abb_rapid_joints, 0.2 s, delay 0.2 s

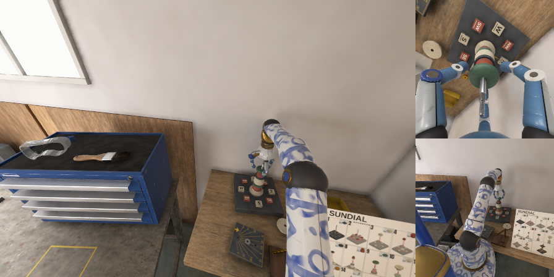R joints 3 48 13 52 -11 81 0, 656 22 214, 0 -2 -100, 99 12 -1, 66, tips 0 -42 146, 35 20 146, -36 20 146. Torso joints 574. Base. Camera 27 171 770, 82 19 -53, 23 -97 0
MoveAbsJ [3.1,47.9,12.6,52.4,-10.6,80.9,0.4], vmax, fine, tool0;
g_MoveTo 66.1;
Set_thumb [0.0,-42.1,146.2];
Set_index [35.1,19.6,145.7];
Set_middle [-35.9,19.5,146.2];
Set_torso [574.2];
Set_base [0.0,0.0,0.0];

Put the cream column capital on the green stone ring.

MoveAbsJ [2.9,47.7,12.6,51.0,-10.6,82.5,0.2], vmax, fine, tool0;
g_MoveTo 70.0;
Set_thumb [0.0,-43.0,146.3];
Set_index [37.6,20.9,146.7];
Set_middle [-37.1,20.3,146.2];
Set_base [0.1,0.1,0.0];
